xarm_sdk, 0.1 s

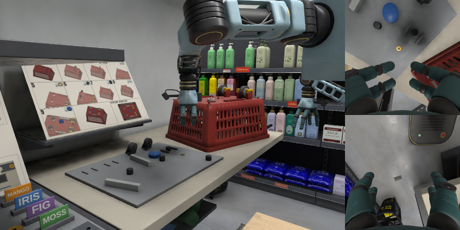R 333 -301 47, 0 0 -100, 0 100 0, 112, tips 19 -66 131, 19 66 131, -19 66 131, -19 -66 131. L 369 374 108, 0 -1 -100, 84 -54 0, 26, tips 19 21 109, 19 -21 109, -19 -20 109, -19 21 109. Base. Camera -363 887 303, 84 -51 -17, -52 -85 0
right.set_servo_cartesian([333.4, -300.8, 46.8, 180.0, -0.1, 180.0])
right.set_gripper_position(850)
right.move_thumb(18.6, -65.8, 131.2)
right.move_index(18.6, 65.7, 131.2)
right.move_middle(-18.6, 65.7, 131.2)
right.move_ring(-18.6, -65.7, 131.2)
left.set_servo_cartesian([369.4, 374.5, 108.2, 180.0, 0.4, 57.5])
left.set_gripper_position(196)
left.move_thumb(18.6, 21.0, 109.4)
left.move_index(18.6, -20.9, 109.4)
left.move_middle(-18.6, -20.4, 108.6)
left.move_ring(-18.6, 20.8, 108.9)
base.move(0.0, 0.0, 0.0)

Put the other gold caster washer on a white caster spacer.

right.set_servo_cartesian([333.6, -301.0, 46.7, 179.9, -0.1, 180.0])
left.set_servo_cartesian([359.3, 382.0, 51.4, 179.9, 0.0, 57.5])
left.set_gripper_position(199)
left.move_index(18.6, -21.5, 109.3)
left.move_middle(-18.6, -20.3, 108.4)
left.move_ring(-18.6, 21.0, 109.1)
base.move(0.1, 0.1, 0.0)
